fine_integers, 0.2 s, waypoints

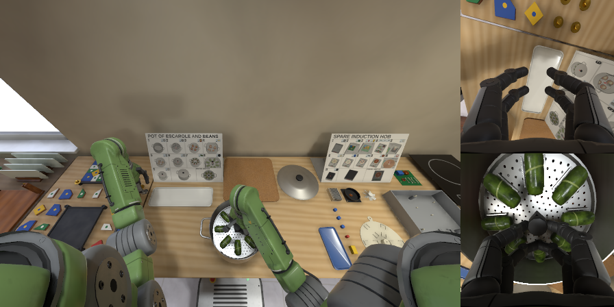R 311 -44 126, 0 0 -100, 72 69 0, 23, tips 19 -18 146, 18 21 146, -18 6 141, -18 -4 141. L 453 406 191, 0 0 -100, 98 21 0, 29, tips 19 22 146, 18 -23 146, -18 -22 146, -18 22 146. Base. Head 0 49. Camera 109 0 827, 65 0 -76, 0 -100 0
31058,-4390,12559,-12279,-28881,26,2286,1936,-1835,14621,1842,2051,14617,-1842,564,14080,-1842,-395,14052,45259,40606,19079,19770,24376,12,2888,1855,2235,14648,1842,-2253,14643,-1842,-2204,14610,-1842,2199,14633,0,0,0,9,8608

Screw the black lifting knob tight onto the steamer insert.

30465,-4765,12316,-17671,-25936,90,902,1833,1420,12818,1742,-2510,11833,-1842,-2165,12201,-1842,2292,12184,45252,40681,19058,19921,24290,-32,2843,1855,2145,14644,1842,-2231,14635,-1842,-2172,14602,-1842,2122,14630,-72,45,2,-21,8605
